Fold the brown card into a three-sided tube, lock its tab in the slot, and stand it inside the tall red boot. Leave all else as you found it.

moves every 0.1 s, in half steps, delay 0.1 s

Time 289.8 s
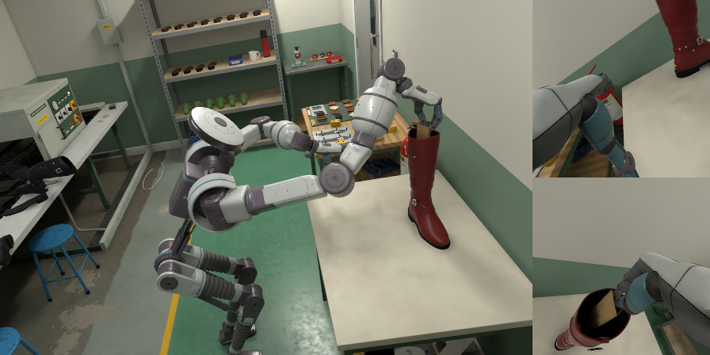C530 R630677610508600497584491446000t522549653i531565655m506565654e536701572 L557758695534594501407534489119t521545630i530340631m506340631e460731795

R500500500
hold
hold
hold
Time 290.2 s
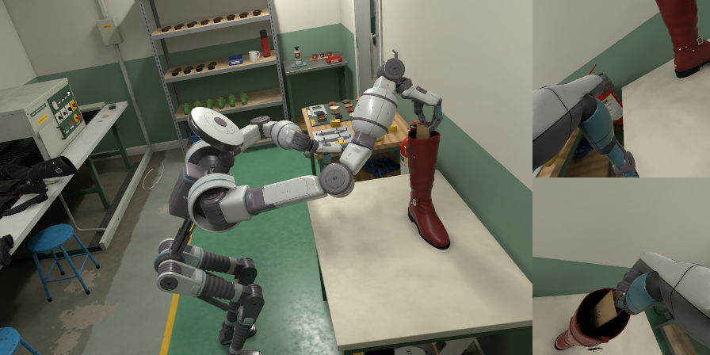C530 R630677610508600497584491446000t522549653i531565655m506565654e536701572 L556758695534594501407534489119t521545630i530340631m506340631e460731795

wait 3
Rt502517494i498487494m501493496
Rt500505499i499496499m500498499
R500500500t500499500i501500500m500501500
Ri501501500
Rm500501500
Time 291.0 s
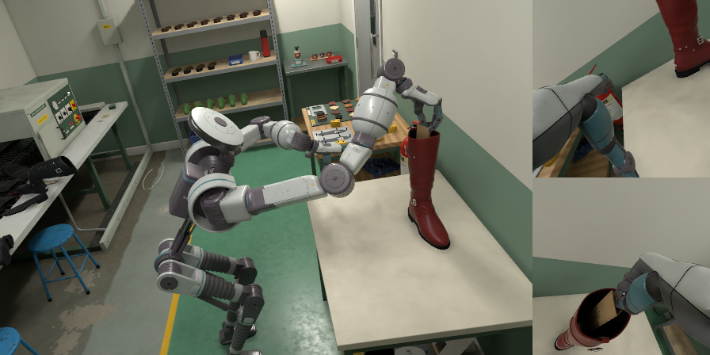C530 R630677610508600497584491446000t522547653i531566655m506566655e536701572 L556758695534594501407534489119t521545630i530340631m506340631e460731795

Rt500500499i500501500
Rt500497500i500503500m500503500
Rt500492500i500510500m500509500
Rt500488500i499512500m500511500
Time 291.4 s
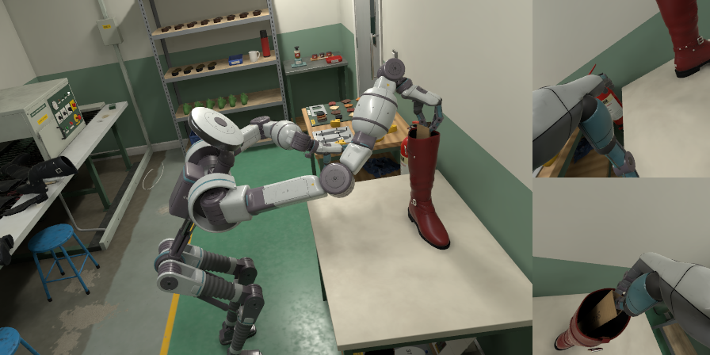C530 R630677610508600497584491446002t522545653i531568655m506568655e536701572 L557758695534594501407534489119t521545630i530340631m506340631e460731795

Rt500493500i499508500m500508500
Rt500498500
hold
Ri500499500
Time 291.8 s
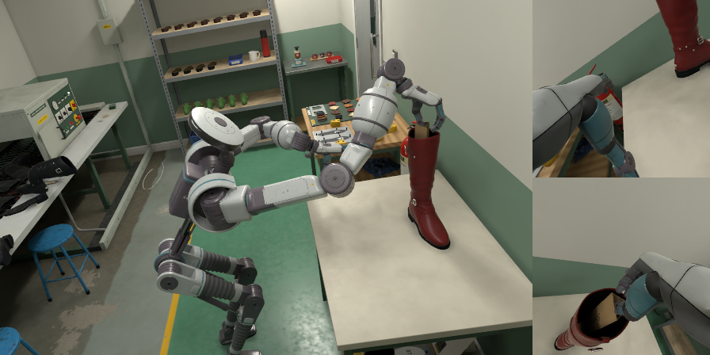C530 R630677610508600497584491446020t522537653i530578655m506578655e536701572 L557758695534594501407534489119t521545630i530340631m506340631e460731795

R500498500
R500494500e499492499
R500484500e497482500
R497470500t499498501i500502500m500502500e496474507
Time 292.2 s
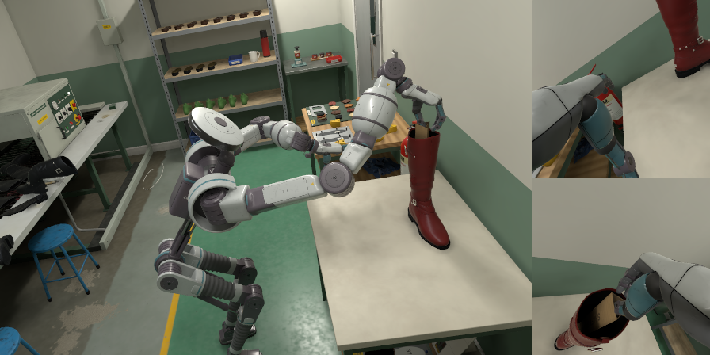C530 R630677610508600496584491446019t522538653i530577655m506578655e536701572 L557758695534594501407534489119t521545630i530340631m506340631e460731795

R489454500501500496500t499495501i500506500m500506500e493468499
R475440497502500490500t500492500i500509500m500509500e487462476
R451436492502500482500t500490500i500511500m500511500e481464438
R427440488502500476500t500489500i500511500m500511500e473466406
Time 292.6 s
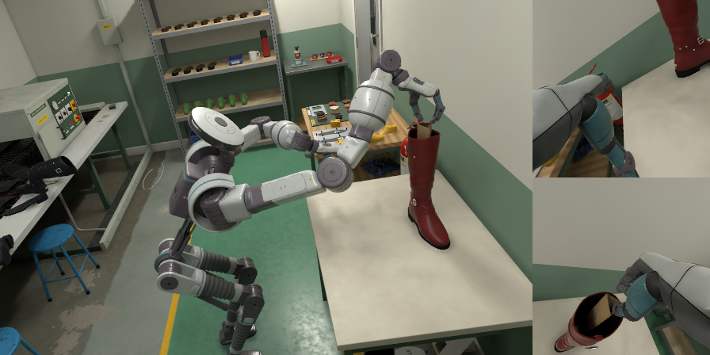C530 R627667610512599497583488446031t521532654i530584655m506584655e535694571 L557758695534594501407534489119t521545630i530340631m506340631e460732795

R407454488503500475500t500488500i500511500m500511500e463468388
R395470488504500476500t500490500i500509500m500509500e454472382
R388482489504500476500e449470388
R393486491504500479500e447470401
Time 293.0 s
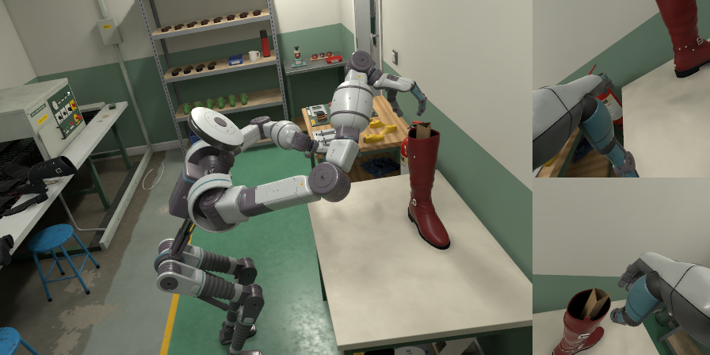C530 R608658607531595498579473445057t521519654i530597655m506597655e527688549 L556758695534594501407534489119t521545630i530340631m506340631e460732795

R414492492504500484500e455476426
R441494494503500492500e469482454
R472500497
R493500501
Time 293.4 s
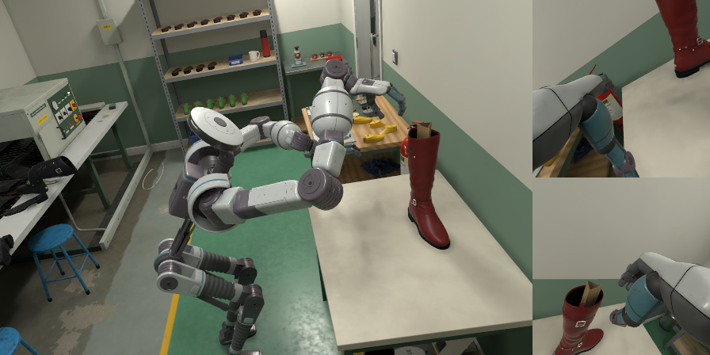C530 R592656606542591499575465445060t521518654i530598655m506599655e518683533 L556758695534594501407534489119t521545630i530340631m506340631e460732795

hold
hold
hold
hold
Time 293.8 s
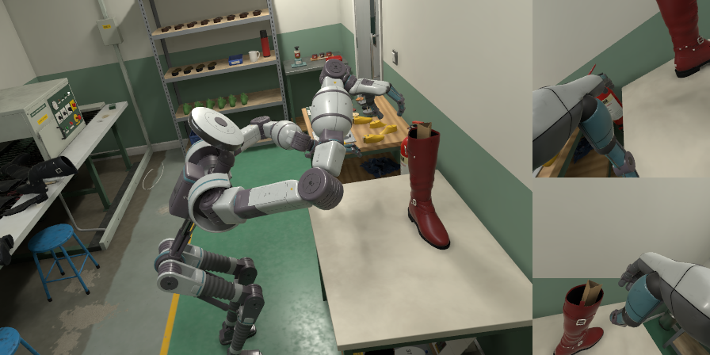C530 R592656606541591500576466445060t521518654i530598655m506599655e518683533 L557758695534594501407534489119t521545630i530340631m506340631e460731795

hold
hold
hold
hold
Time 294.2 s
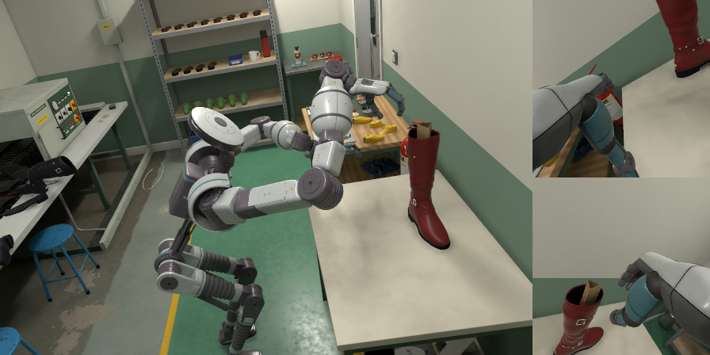C530 R592656606541591500576466445060t521518654i530598655m506599655e518683533 L557758695534594501407534489119t521545630i530340631m506340631e460731795

hold
hold
hold
hold
